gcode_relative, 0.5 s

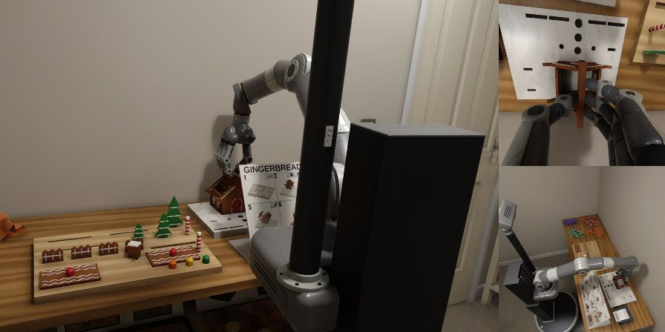R 764 7 170, -2 11 -99, -12 99 11, 7, tips 0 -17 176, 30 13 178, 0 14 178, -30 14 178. Base. Camera -630 497 594, 90 -36 -26, -35 -93 7

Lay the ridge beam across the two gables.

G91 G1 X0.1 Y-0.7 Z-4.7 A0.0 B0.0 C0.0 S0.0
M100 (thumb) 0.0 -10.9 4.9
M100 (index) 0.0 5.0 2.3
M100 (middle) 0.0 4.1 2.0
M100 (ring) 0.0 4.9 2.0
